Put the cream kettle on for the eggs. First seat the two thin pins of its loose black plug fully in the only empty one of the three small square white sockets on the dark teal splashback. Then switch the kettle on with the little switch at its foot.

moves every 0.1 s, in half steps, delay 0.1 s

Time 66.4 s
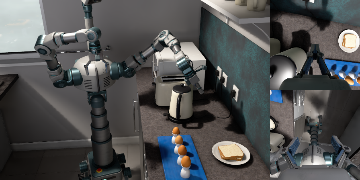C526 R439651609499600500404499472096e365615634 L587696631551586502516493401000e544634707

L390484497496496528500
L392490502496496526500
L394504510497496523500
L397518518498496519500
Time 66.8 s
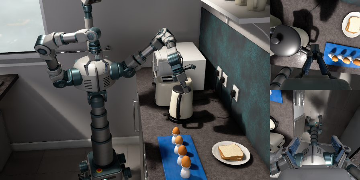C526 R439651609499600500404499472096e365615634 L564693630534594501520494402000e542631709

L406536528501498514500
L415552534503498512500
L431568541
L446578543501500506500
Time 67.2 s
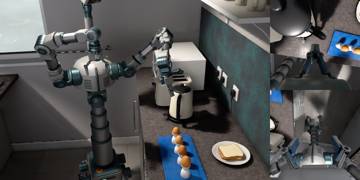C526 R439651609499600500404499472096e365615634 L544703636525597502522497402000e541631712

L459584546503500503500
L470586546504500501500
L477578542502502500500
L484568537501502498500
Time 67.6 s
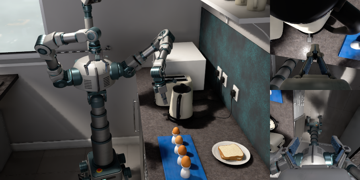C526 R439651609499600500404499472096e365615634 L537722646524597504521499402000e544634713

L488550529
L492532520502500500500
L494514510
L497502503
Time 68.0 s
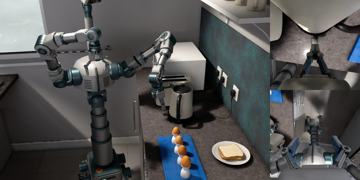C526 R439651609499600500404499472096e365615634 L535733652525597505521500402000e547637712

hold
hold
L500510502
L503524503
L505532503
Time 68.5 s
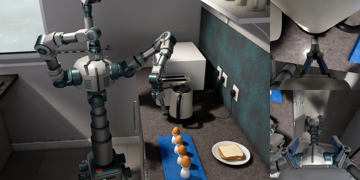C526 R439651609499600500404499472096e365615634 L535734652525597505521500402000e547638711

L505534503
L503530503
L499524502
L496516501
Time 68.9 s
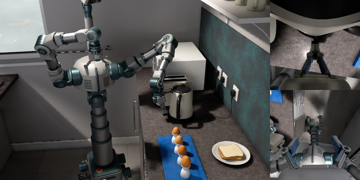C526 R439651609499600500404499472096e365615634 L537742652525597505521500402000e549641707

L498512500
hold
hold
L497496503
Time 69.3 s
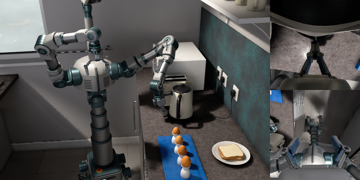C526 R439651609499600500404499472096e365615634 L537746652525597505521500402000e550643705

hold
L496492501
L498472500
L496448501500500500540e485476522
